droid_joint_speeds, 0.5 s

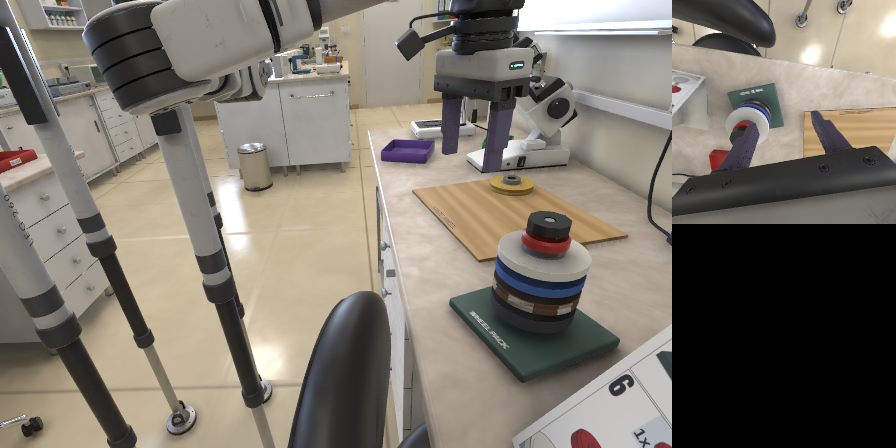R joints 113 95 -75 107 100 -103 -3, 480 -398 992, 0 1 -100, 0 100 1, 73. Torso joints 611. Base. Camera 176 -765 1140, 26 84 -47, 94 -34 -8

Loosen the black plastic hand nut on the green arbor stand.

[-0.18, 0.01, -0.14, -0.39, -0.10, 0.09, -0.23, 0.44, -0.001, 0.000, 0.000, 0.000]
